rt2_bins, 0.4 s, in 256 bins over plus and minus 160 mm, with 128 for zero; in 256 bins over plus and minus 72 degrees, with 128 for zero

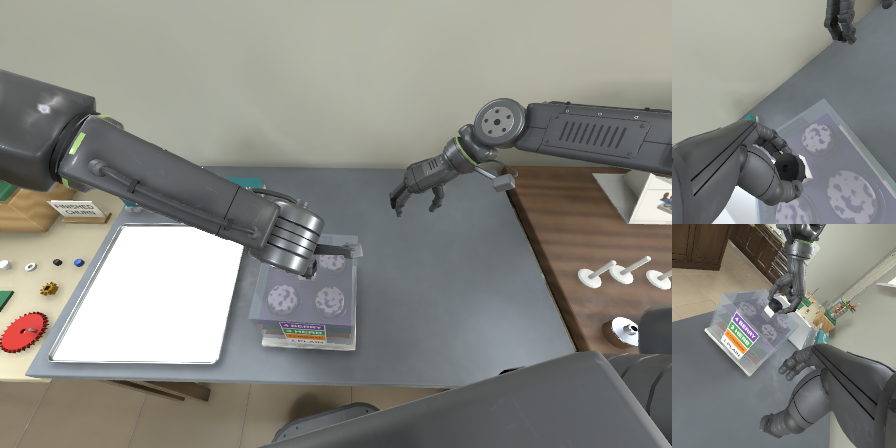R 444 -259 212, 0 0 -100, 19 98 0, 54, tips 12 6 105, 20 72 106, 5 72 106, -9 34 56, -18 32 50. L 386 -32 193, -15 2 -99, -98 11 15, 32, tips 13 -18 104, 20 -61 105, 4 -62 105, -8 -34 53, -17 -33 48. Base. Camera 126 -20 655, 58 -14 -80, -24 -97 0

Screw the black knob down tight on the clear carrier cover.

0 128 128 128 128 128 128 85 128 128 128 128 128 128 128 128 128 128 128 128 128 128 128 128 129 128 128 127 48 204 128 126 127 128 129 128 128 129 127 128 128 127 128 128 127 128 128 128
